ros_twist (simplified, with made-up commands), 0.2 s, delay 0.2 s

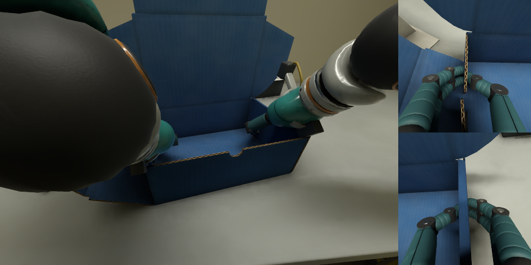R 462 -188 849, 63 8 -78, 12 -99 0, 6, tips 0 -11 143, 12 11 147, -12 12 147. L 436 51 852, 73 6 -68, 9 -100 0, 0, tips 0 7 144, 12 -7 145, -12 -7 147. Base. Head -7 35. Camera 194 -12 1042, 82 -11 -57, -13 -99 0

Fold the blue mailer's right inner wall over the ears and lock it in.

right_twist: {linear: {x: -0.001, y: 0.000, z: 0.005}, angular: {x: -0.07, y: -0.02, z: -0.03}}
right_gripper: {position: 0.000}
right_thumb: {thumb_x: 0.000, thumb_y: 0.008, thumb_z: 0.000}
right_index: {index_x: 0.000, index_y: 0.000, index_z: 0.000}
right_middle: {middle_x: 0.000, middle_y: 0.000, middle_z: 0.000}
left_twist: {linear: {x: 0.000, y: -0.002, z: 0.000}, angular: {x: 0.00, y: 0.00, z: 0.00}}
left_gripper: {position: 0.000}
left_thumb: {thumb_x: 0.000, thumb_y: 0.000, thumb_z: 0.000}
left_index: {index_x: 0.000, index_y: 0.000, index_z: 0.000}
left_middle: {middle_x: 0.000, middle_y: 0.000, middle_z: 0.000}
cmd_vel: {linear: {x: 0.000, y: 0.000}, angular: {z: 0.00}}
head: {pan: 0.00, tilt: 0.00}
